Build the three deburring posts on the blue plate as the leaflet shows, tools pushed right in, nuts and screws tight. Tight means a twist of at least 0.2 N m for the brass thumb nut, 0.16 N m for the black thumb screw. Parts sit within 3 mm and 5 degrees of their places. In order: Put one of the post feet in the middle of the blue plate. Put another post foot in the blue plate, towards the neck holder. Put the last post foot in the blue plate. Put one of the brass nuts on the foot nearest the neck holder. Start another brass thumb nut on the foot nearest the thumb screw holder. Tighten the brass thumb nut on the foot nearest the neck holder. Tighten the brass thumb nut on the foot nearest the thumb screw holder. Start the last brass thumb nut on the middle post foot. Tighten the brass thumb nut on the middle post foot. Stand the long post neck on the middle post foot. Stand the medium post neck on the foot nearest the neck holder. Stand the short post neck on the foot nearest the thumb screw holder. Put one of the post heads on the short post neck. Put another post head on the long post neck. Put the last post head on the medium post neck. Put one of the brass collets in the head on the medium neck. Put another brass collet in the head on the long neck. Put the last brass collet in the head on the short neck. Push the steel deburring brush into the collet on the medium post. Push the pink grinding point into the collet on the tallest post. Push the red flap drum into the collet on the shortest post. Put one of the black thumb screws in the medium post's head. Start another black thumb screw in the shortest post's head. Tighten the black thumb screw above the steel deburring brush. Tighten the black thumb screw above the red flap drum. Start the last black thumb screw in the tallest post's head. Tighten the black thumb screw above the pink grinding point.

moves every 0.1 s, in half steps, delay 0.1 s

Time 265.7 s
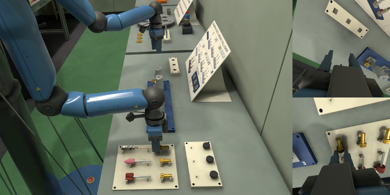C534 R497667415500600500498500400016e418600406 L505639576500600500537500407052e435582537

R497474506
R487470530
R478472553
R469476574
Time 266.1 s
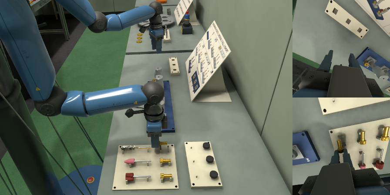C534 R496661419500600500498500400016e416600406 L505639576500600500537500407052e435582537

R462480589
R461484593
R461484595
R461484595502498500500
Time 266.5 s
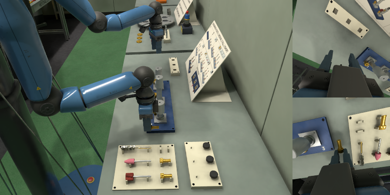C534 R488657439500600499498499400016e415600406 L505639576500600500537500407052e435582537

R463484597
R468484599
R474484600500500502500
R482482601
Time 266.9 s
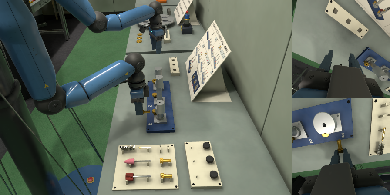C534 R480654460501600499499499400016e419600411 L505639576500600500537500407052e435582537

R490482602
R502484602502498500500
R509484604
R513482603
